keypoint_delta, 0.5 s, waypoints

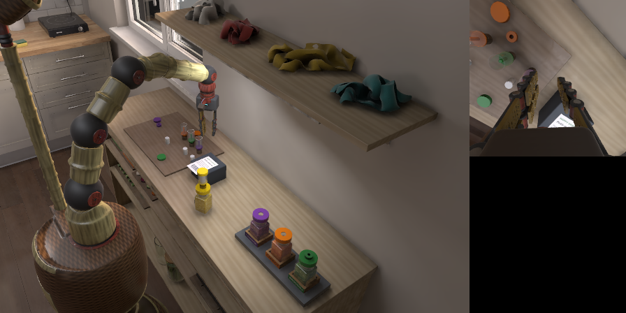R -97 975 1494, 1 100 -1, 97 -1 -23, 35. Base. Camera 1112, 1 60 80, 100 -2 0

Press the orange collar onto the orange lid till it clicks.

R447503587499500501499500502 B501499500
